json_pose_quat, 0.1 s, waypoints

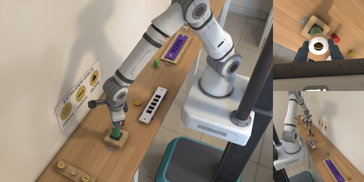R 394 379 138, 8 -10 -99, 61 -78 13, 46. Base. Camera 47 1035 1102, 25 -64 -73, -92 -38 2
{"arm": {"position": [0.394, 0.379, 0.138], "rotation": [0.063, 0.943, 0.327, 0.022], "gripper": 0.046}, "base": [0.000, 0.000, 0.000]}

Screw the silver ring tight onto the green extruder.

{"arm": {"position": [0.396, 0.377, 0.136], "rotation": [0.062, 0.944, 0.324, 0.023], "gripper": 0.034}}
